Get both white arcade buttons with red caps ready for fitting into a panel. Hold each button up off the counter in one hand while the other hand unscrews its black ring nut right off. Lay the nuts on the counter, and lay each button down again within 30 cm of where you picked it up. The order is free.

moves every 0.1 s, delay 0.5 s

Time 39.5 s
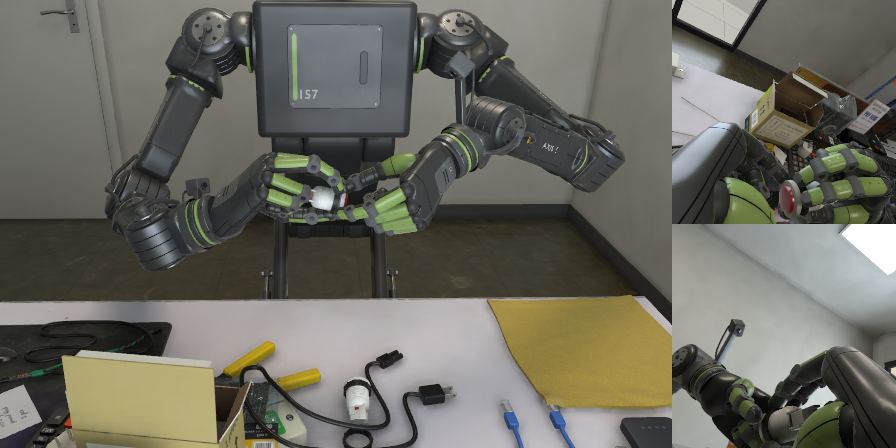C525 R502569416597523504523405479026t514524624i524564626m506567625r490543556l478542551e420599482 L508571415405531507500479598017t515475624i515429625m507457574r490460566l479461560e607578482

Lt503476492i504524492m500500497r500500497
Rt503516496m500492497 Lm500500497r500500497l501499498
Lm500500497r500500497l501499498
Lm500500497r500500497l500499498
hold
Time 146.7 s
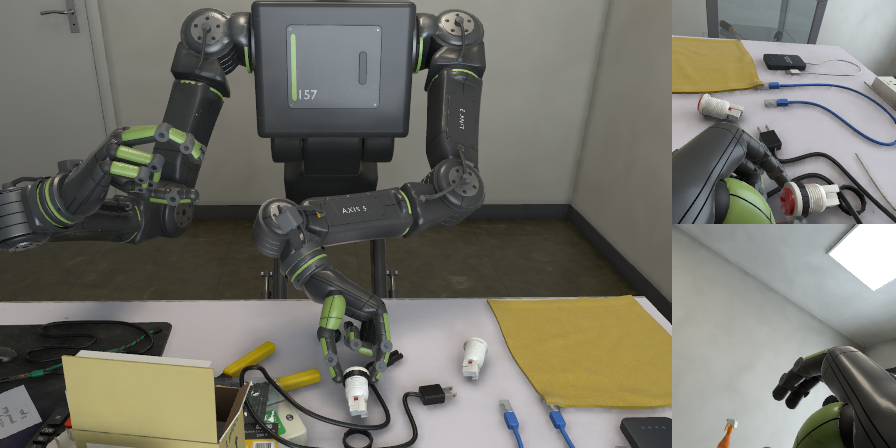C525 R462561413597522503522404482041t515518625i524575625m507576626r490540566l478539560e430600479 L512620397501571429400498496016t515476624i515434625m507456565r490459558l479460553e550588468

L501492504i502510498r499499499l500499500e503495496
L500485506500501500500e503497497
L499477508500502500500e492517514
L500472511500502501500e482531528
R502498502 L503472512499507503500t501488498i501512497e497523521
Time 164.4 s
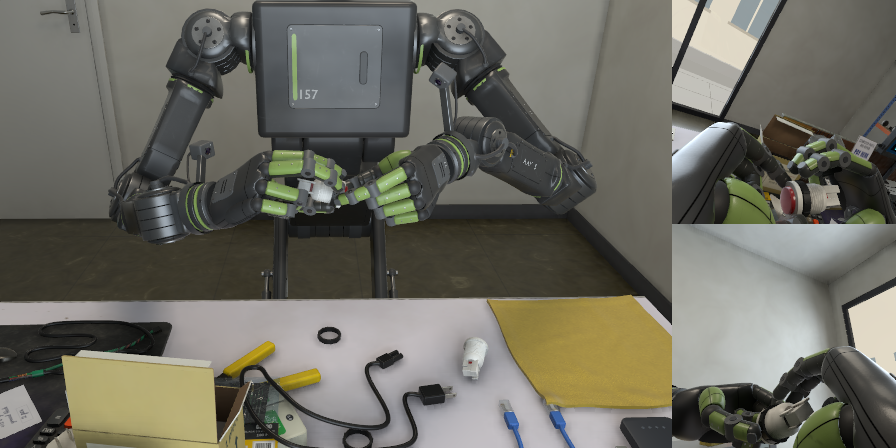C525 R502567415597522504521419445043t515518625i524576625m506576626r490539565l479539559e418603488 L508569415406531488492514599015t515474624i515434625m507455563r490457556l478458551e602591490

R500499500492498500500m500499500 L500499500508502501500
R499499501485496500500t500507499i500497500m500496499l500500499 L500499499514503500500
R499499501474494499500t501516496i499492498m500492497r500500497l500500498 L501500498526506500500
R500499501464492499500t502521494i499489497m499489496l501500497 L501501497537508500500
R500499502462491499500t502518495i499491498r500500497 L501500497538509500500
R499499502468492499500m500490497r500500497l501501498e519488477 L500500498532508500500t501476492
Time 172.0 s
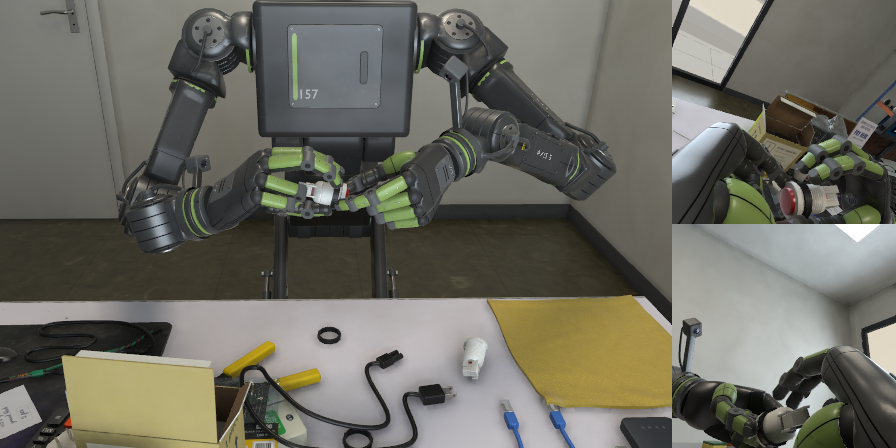C525 R501567415597523504521417449042t515518624i524575625m506575625r491540562l478540556e420603488 L508569415405531492496511599015t515475624i515434625m507455563r490457556l478458551e606586489

Rt500505500i500496500m500496500r500501501l501499501
R499499502499500500500r500501501 L499499501501499500500
R500499501497499500500i500496500m500496500 L500499501503499501500
R500499501492498500500t500504500i500496500m500496500 L500499501508501501500
R500499501485497500500i500496500m500496500 L500499499516504501500
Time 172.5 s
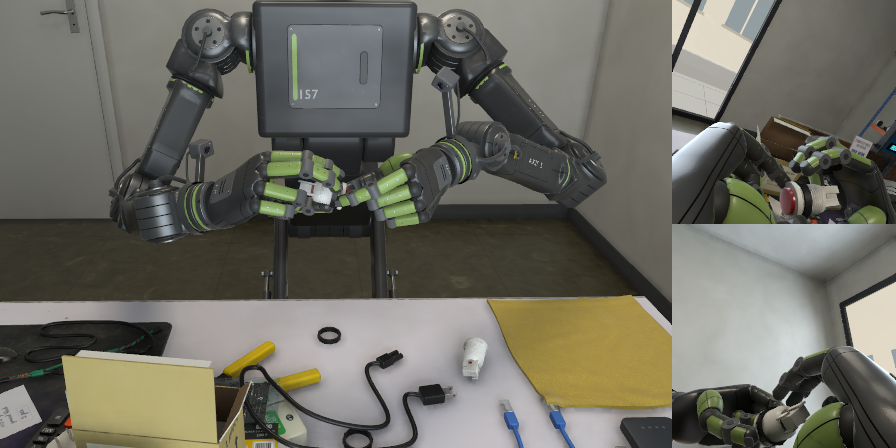C525 R501567415597522503520420443042t515518624i524575625m506575625r490539565l478540559e419603489 L508569415405530489494517598015t515475624i515434625m507455563r490457556l478458551e605588490

R500499501472494499500t500502500i499500500m501500500 L500500497528506501500
R499499501462491499500t500509498i499498499m500497499r500500498l500500499 L500501497538508500500
R499499502461490499500t502519495i499493498m500493497r500500497l500500497 L500501497539509500500
R499499502466492499500t502523493i499490498m499489496r500500497e520486475 L499500499534509500500
R500498502479495499500t501519494r500500497l501500497 L499499501520506500500
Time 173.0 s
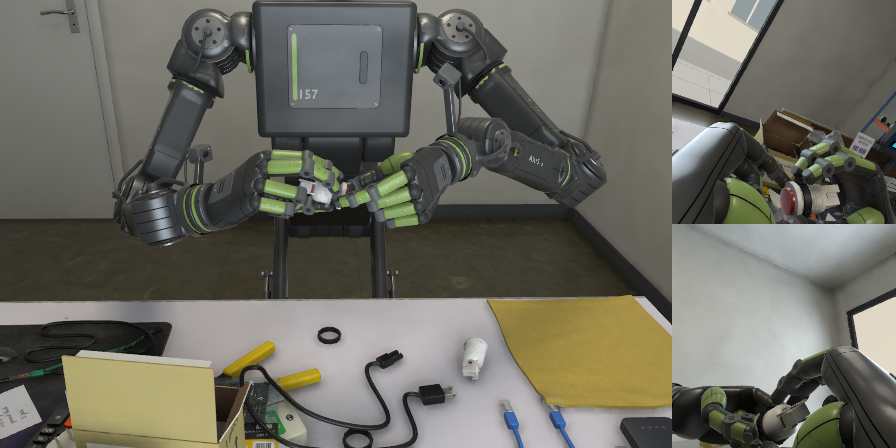C525 R501567415597523503522414455029t515524624i524569625m506569625r490540566l479539559e422604488 L508569415405530495496503600015t515475624i515434625m507455563r490457556l478458551e605586488

Rt500520494i499491498m500487496r500500497
Rt499518495i499492498m500489496r500500497l501501498
Rt499516495i499493498m500491497r500500497l500500498 Lt505476493
Rt499511497i499496499m500494498 L499499501
R500499500501500500500t500504499i500499499m500498499r500500501l500500501
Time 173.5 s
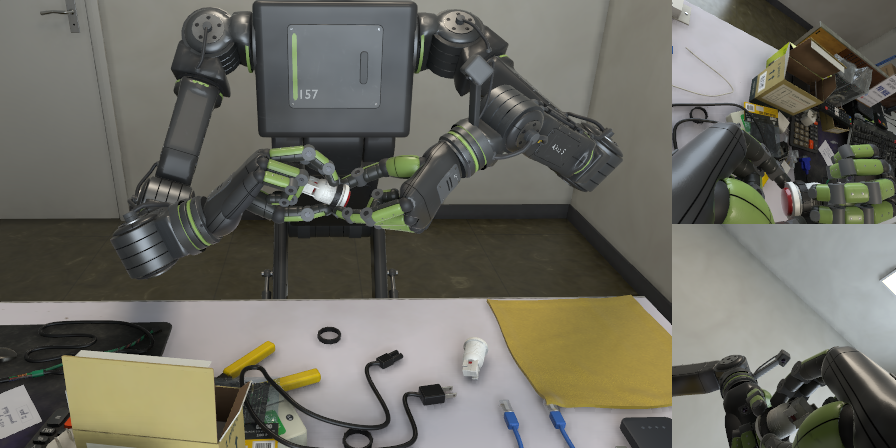C525 R501568415598522503521403515023t517529623i523566625m506568625r490540563l479539556e433599477 L508570414406522525510446584015t513475624i515434625m507455563r490457556l478458551e603575476

R500499501503501500500t500499500i500501500m500501500 L499499501498499500500
R500499501508502501500t500497500i500503500m500504500 L499498502492498500500
R500499501515503501500t500496500i500505501m500506501 L499498503484496500500
R501499501527506501500t499492500i500509501m500507500r500500502l500500502 L500498503472493499500
R501499501538509501500t498492500i500508501l500499503 L500498504462491499500
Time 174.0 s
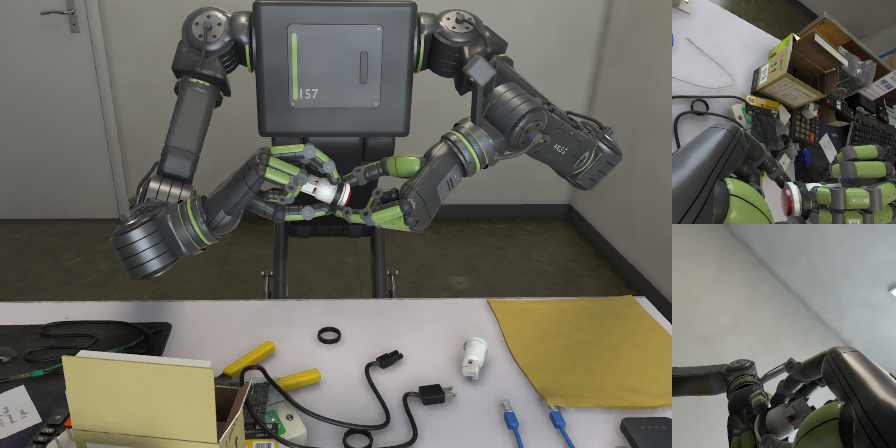C525 R501567415597522504521403515023t517527624i523566624m506567625r490540559l479540554e433599476 L508570415406522525510446583015t514475624i515434625m507455563r490457556l478458551e603575476

R500498501539510501500t499496500i500504500r500500502 L499497505460491500500
R499498501534509500500r500500502l501499502 L499497505466492500500
R499499501520505500500r500500502 L499498503480496500500
Rr500500502l500500501e497501502 L500499501
hold
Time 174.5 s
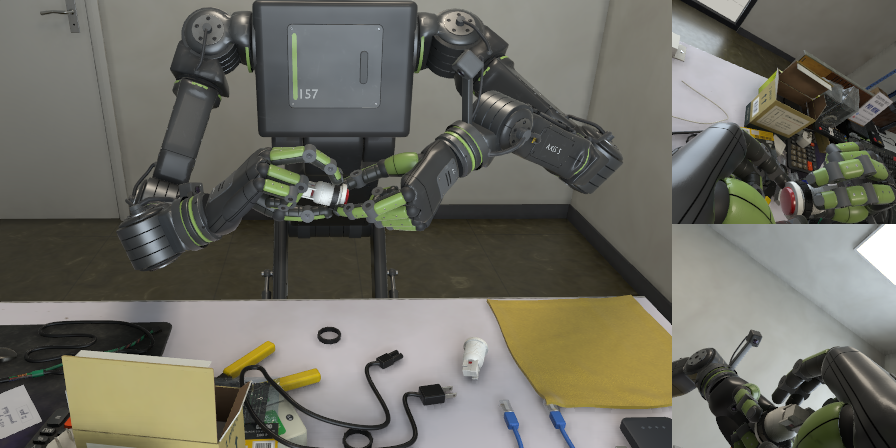C525 R502567415597523504523406473040t516519624i523575625m506575625r490540562l478540557e427603484 L508570414405530505500483599015t515475624i515434625m507455563r490457556l478458551e606580484

Rl500500501
Rt500505500i500496500m501496500
R500499501499500500500 L500499502501499500500
R500499501497500500500i500496500m500496500 L500499501503500500500
R500499501492498500500t499503500i500496500m500496500 L500499500508502500500
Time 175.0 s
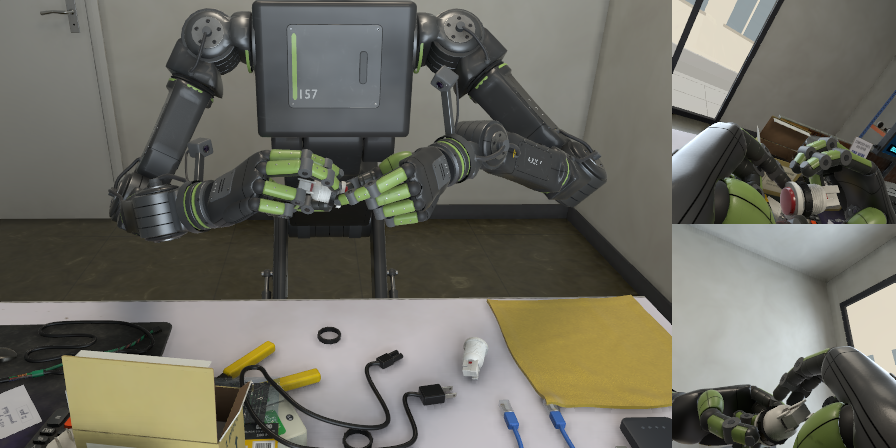C525 R501567415597522504520420443042t515518624i523575625m506576625r490540565l479539559e419603489 L508569415405530489493516598015t515475624i515434625m507455563r490457556l478458551e605588490

R500499501485496499500t499503500i500496500m500496500 L500499499515503500500
R499499501472493499500t500503500 L500500497528506501500
R499500501461491499500i500499500m500499500 L500501496539509501500
R499499501460491499500t501513497i499495499m500495498r500501498l500501498 L500500497540509500500
R499499501465492499500t502522494i499491498m499491497r500500497l501500497 L500499499534508500500
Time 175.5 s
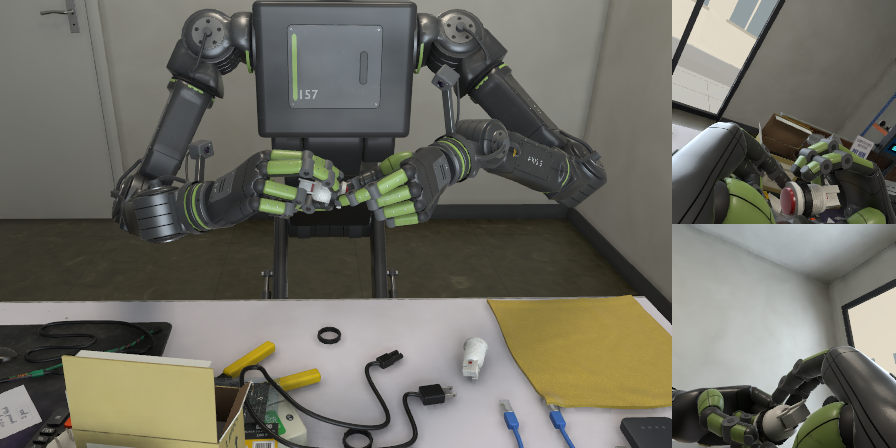C525 R501567415597523503521417448032t515523624i523570625m506570625r490540566l479539560e420604488 L508569415405530491494510599015t515475624i515434625m507455563r490457556l478458551e606587489

R499498502479495499500t502523493i499489497m499489496r500500497l501500497 L500499501520505500500
Rt502518495i499488497r500500497l501501497
Rt501510497i499492498m500492497r500500497l501500497
Rt501509498i499495499m500493498r500500497l500500498
Rt500507499i500497500m500495499l500500499
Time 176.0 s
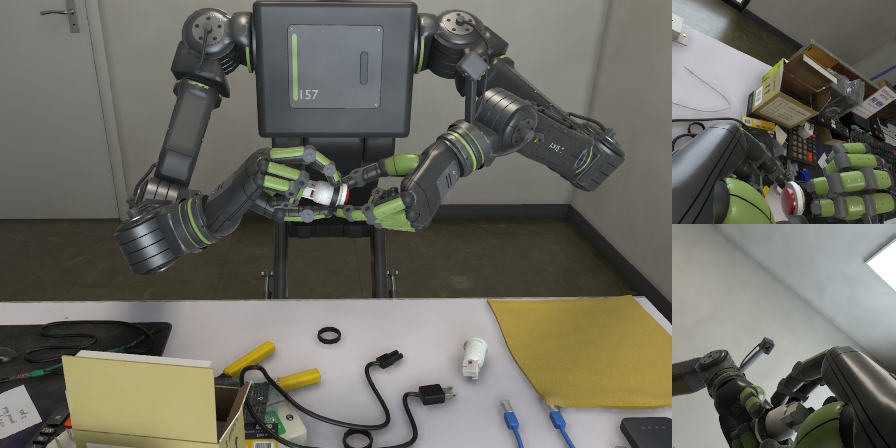C525 R501567415597522503522403511025t515527624i523568625m506568625r490540564l479539558e432600477 L508570414405523522508449586015t515475624i515434625m507455563r490457556l478458551e604575477

R500500500501500501500t500503500i500499500m500499500r500500501l500501500 L499499500
R500500501503501501500t500500499i500501500m500502500l500500501 L499498501497499500500
R501499501508502500500t500498500i500504500m500504500 L499498502491498499500
R501499501515504500500t500496500i500505500m500505500e498509512 L499498503484496499500
R501499501528507501500t500493500i500509500m500506500r500500502l500500502 L500498503472493499500
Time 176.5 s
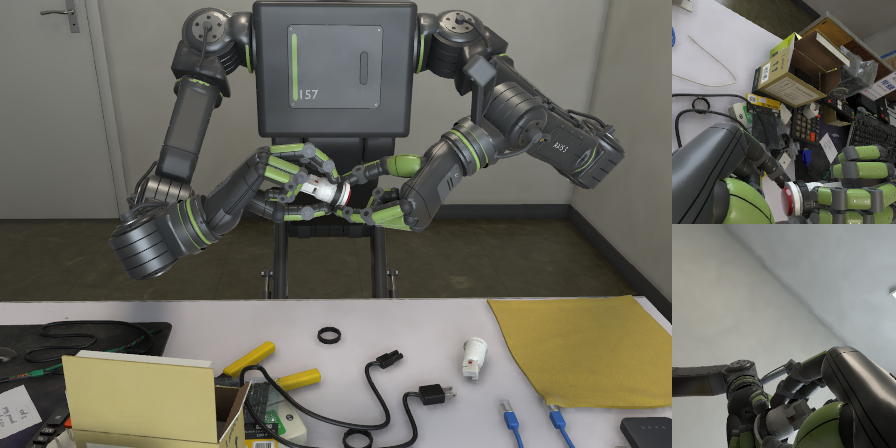C525 R501567415598522504521404517024t515527624i523565625m506566625r491540559l479539554e433599476 L508570415406522525509445583015t515475624i515434625m507455563r490457556l478458551e603574476

R501499501539509502500t500493500i500508500 L500498504461491500500
R500498502540509501500t500496500i500504500r500500502 L499497506459491500500
R499498501535508500500r500500502l500500502e473500517 L499497506465493500500
R499499500521505500500m501501500 L499498503480496500500
Rr499500502l500500502 L500500501493498500500
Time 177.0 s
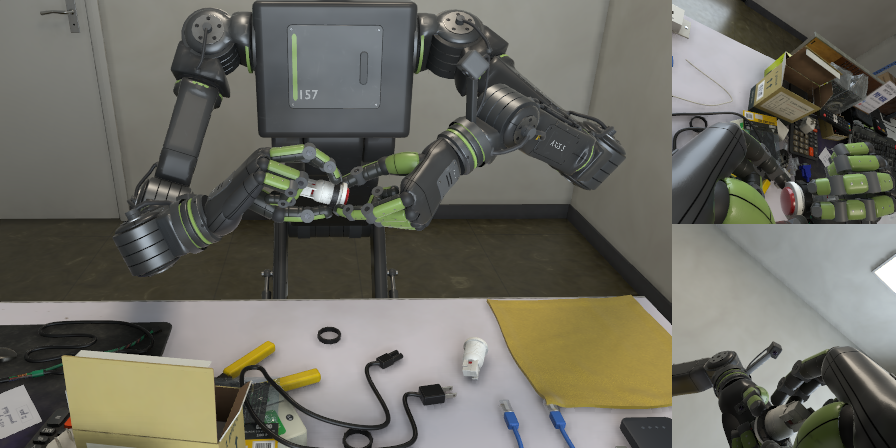C525 R501567415597522503523403490035t515522624i524571625m506573625r491540561l479539556e430602481 L508570414405528512502468595015t515475624i515434625m507455563r490457556l478458551e606577480

L500499500
Rr500500502
Rt500505500i500496500m500495500 L500499501
R500498502499500500500 L500499501501500500500
R500499502497500500500i500496500m500495500 L500500501503500500500
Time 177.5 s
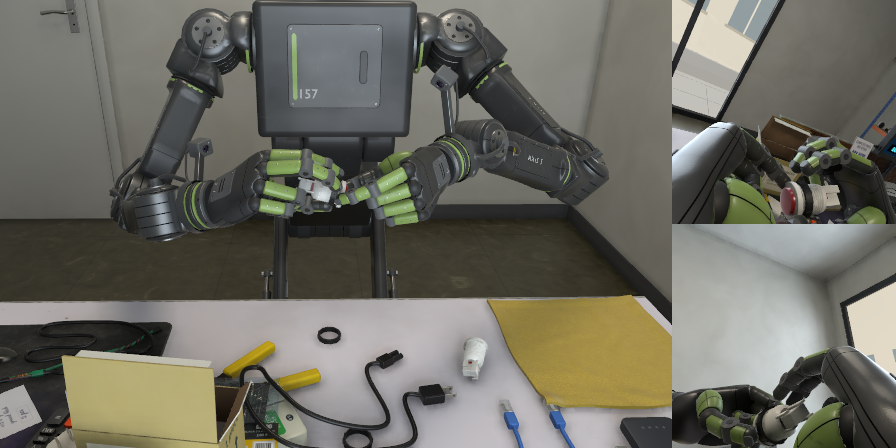C525 R501567415597522504521421443042t515518624i524575625m506575625r490540565l478539559e419603489 L508569415405530487492517598015t515475624i515434625m507455563r490457556l478458551e606588490

R500499501492498500500t500503500i500496500m500495500 L500500500509502500500
R500499501484496499500t500503500 L500499499516504500500
R500499501471494499500t500504500i500497500 L501499497528506500500
R499500501460491499500i499500500m500498499r500501499 L500501496540509501500
R499499501459490499500t501509498i499497499m499495498r500500498l501500498 L500500497541509501500
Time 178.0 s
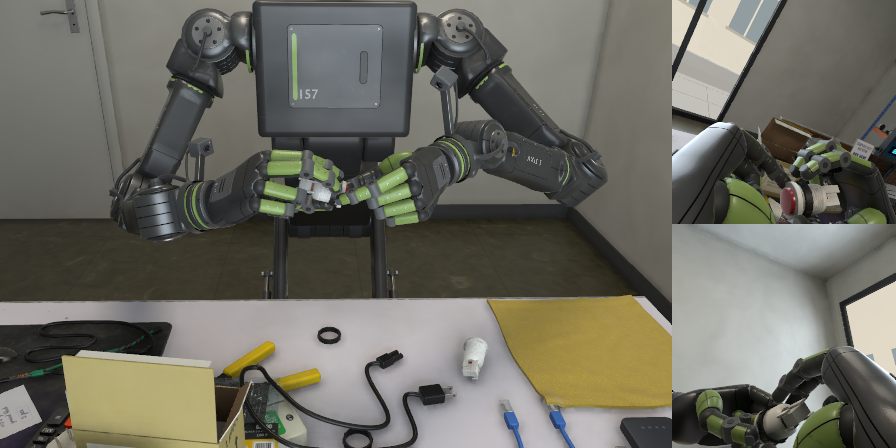C525 R501567415597522503520420444033t515522624i524571625m507571625r490540566l478539559e419603489 L508569415405530488492515599015t515475624i515434625m507455563r490457556l478458551e605588490

R499499501465492499500t502517495i499493498m499491496r500500497 L500500498535508500500
R499499502479495499500t503521494i499491498m500489496r500500497l501500497 L500499500520506500500
Rt502513497i500495499m500492498r500500497
Rt501512497r500500497l500500498 L500498502501500499500
Rr500500497l500500498
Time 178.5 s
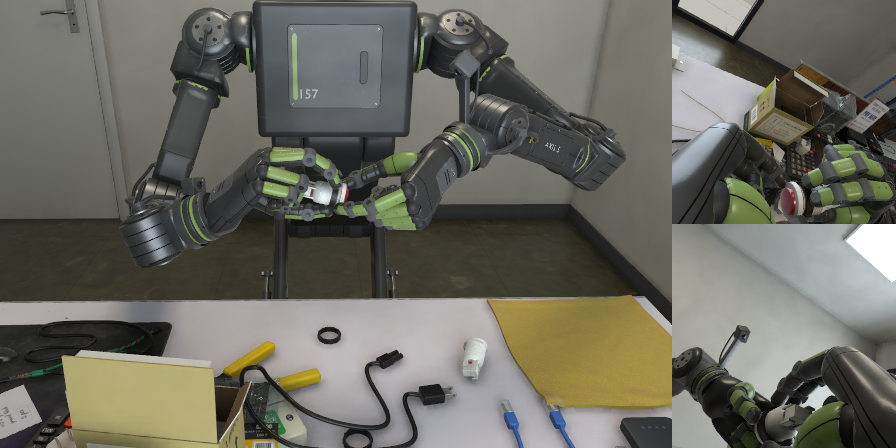C525 R501567415597522503522403498028t514524624i523568625m506568625r490540565l479540559e431601480 L508570414405526516505460591015t515475624i515434625m507455563r490457556l478458551e606575479

Rt500511497m500493497r500500497l500500498
Rt500508498i499497499m500495498
R500499501501500501500t500503500i500499500m500498500r500500501l500500501e503501500 L500499500499500500500
R499499501503501501500t500499500i500501500m500501500 L500499501497499500500
R499499502508502500500t501497500i500503500m500503500 L500498502491498500500
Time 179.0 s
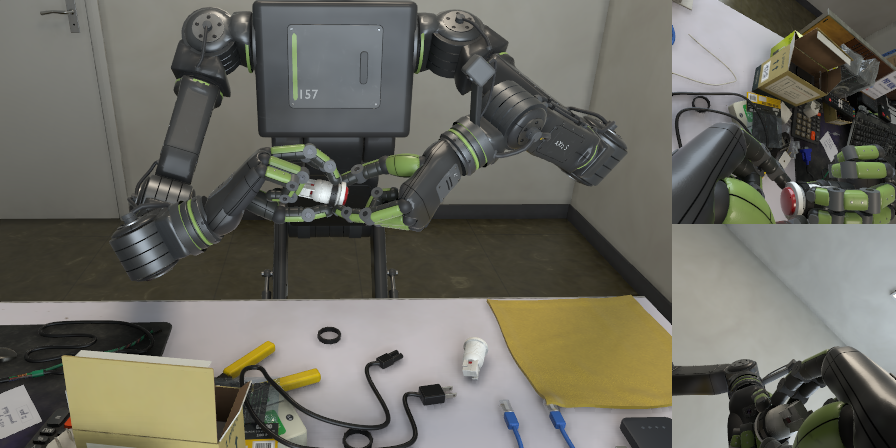C525 R501567416598522504521404517026t515526624i524568625m506567625r491540561l479540555e433599476 L507569415406522525509444582015t515475624i515434625m507455563r490457556l478458551e604573476

R500499502515504500500t501496500i500505500m500505500 L500498503484497500500
R500499501529507501500t500494500i500506500m500508500r500500502l500500502 L500499503471493500500
R500498501540509501500t500496500m500505499 L500498504460490499500
R500498501541509501500m500502499r500500502 L499497506459491499500
R500498501535509500500r500500502l500500502e472500517 L499496506465493500500
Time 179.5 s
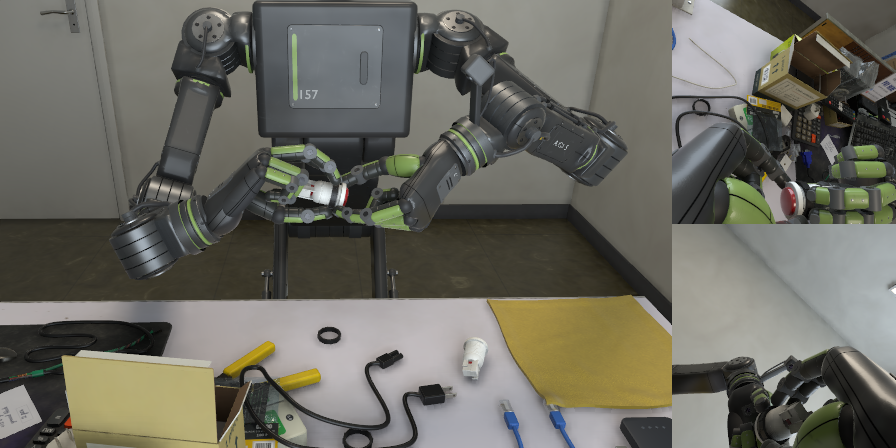C525 R501567415597522503522403511030t515524624i524569625m506569625r491540561l479540555e433600477 L508569414405524522507449586015t516475624i515434625m507455563r490457556l478458551e604573477

R499498501521506500500 L499498504479495500500
Rr499500502l500500502
R500499500i500500501m500500501 L500500500499500501500
hold
Rr500501501 L500499501
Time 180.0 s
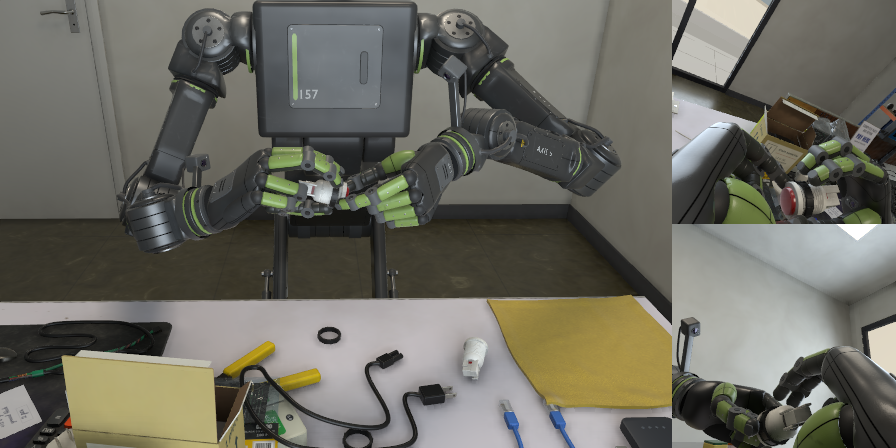C525 R501567415597523504521418447041t515519624i524575625m506576625r491540563l478540557e420603488 L508569415405531490493511599015t516475624i515434625m507455563r490457556l478458551e607584488

Rt500504501i500494500m500495500l501499500
R500499502499500500500 L499499501501500500500
R500499501497499500500t500505500i500493500m500494500 L500499500503500500500
R500499501492498500500i500499500m500498500 L500499500508502500500
R499500501484496499500t500508498i500496499m500496499r500500499 L500499500516504500500
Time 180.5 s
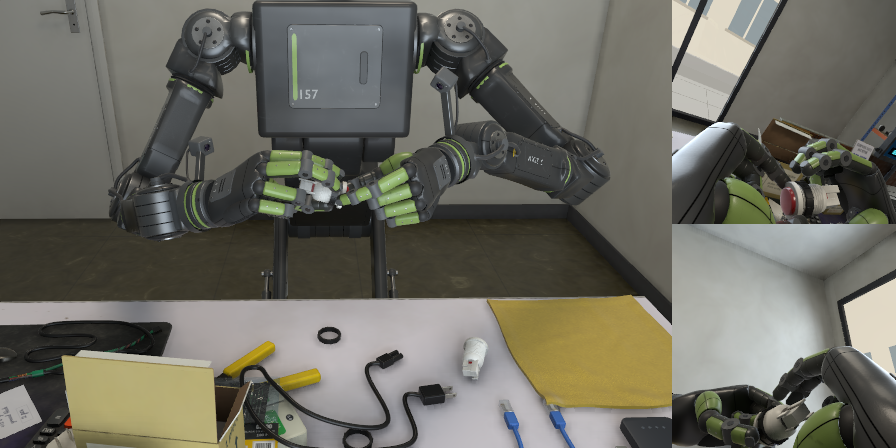C525 R501567415597522503520421442042t515518624i524575626m506576626r490540565l478540559e418603489 L508569415405529487492517598015t516475624i515434625m507455563r490457556l478458551e606587490

R500500501471493499500t501517496i499491498m500493497r500500497l500501498 L500500498528506500500
R500500500461491499500t501519495i499490497m500492497l501500497 L501501496539509500500
R499499500460491499500t501519495i499490497m500491497r500500497l501500497e526488472 L501501496541509501500
R499499501464492499500r500500497l501500498 L500500498536508501500
R499499502477494499500t503518495m500492497r500500497l500500498 L500499501522506500500t501475492i504523492
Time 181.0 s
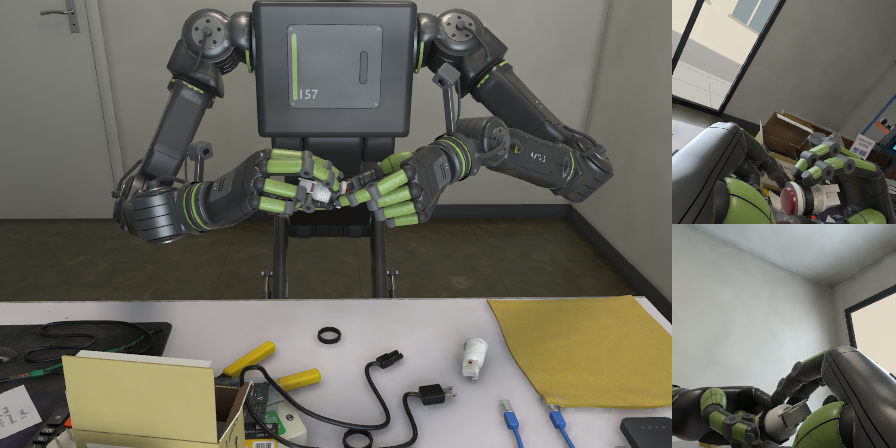C525 R501567416597522504521414454029t516524624i524568626m506569625r490540566l479539559e422604488 L507569415405530494495504600015t516475624i515434625m507455563r490457556l478458551e607583487

Rt503516495i498493498m500493497r500500497l500500498 L500498502508503499500
Rt502514496m500494498r500500497l500500498
R499498502500500501500r500501497l500501498 L500499501
Rt501513497l500501498
Rt501511498i499494499m500495499
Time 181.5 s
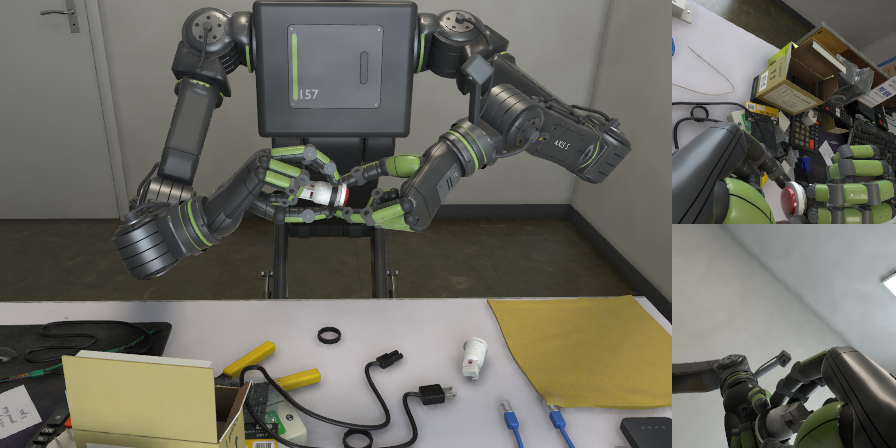C525 R501567415598522503521404517026t515526624i524567625m506568625r490540561l479539555e434599476 L508570414406521525509444583015t516475624i515434625m507455563r490457556l478458551e605571476

Rt500504499i500498499m500498499r500500501l500499500 L500499501499500500500
R499499501502501500500t500499500i500501500m500501500r500499501l500499501 L500499501497499500500
R499499501508502500500t500497500i500503500m500503500 L500499502492498500500
R499499501515504500500t500496500i500505500m500505500 L500499502485496500500
R500499501528506501500t500494500i500506500m500506500r500500502l501500502 L500498503472493500500
R500498501539509501500t500496500m500504500e480514527 L500497505461491499500
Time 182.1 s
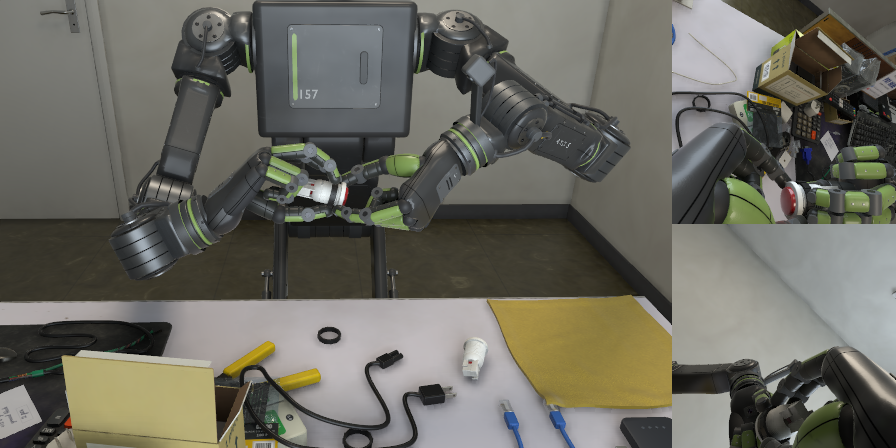C525 R501567415597522504521404518027t515526624i523567625m506568625r490541557l479540552e433599476 L507569414406522526509443582015t515475624i515434625m507455563r490457556l478458551e604571475

R500498502541510501500r500501504l500500504 L499496507458491499500
R500498502538509501500r500500504 L499497506462492500500
R500498501525506500500r500500504l500500503 L499498503475495500500
hold
Rr500500502l500500502
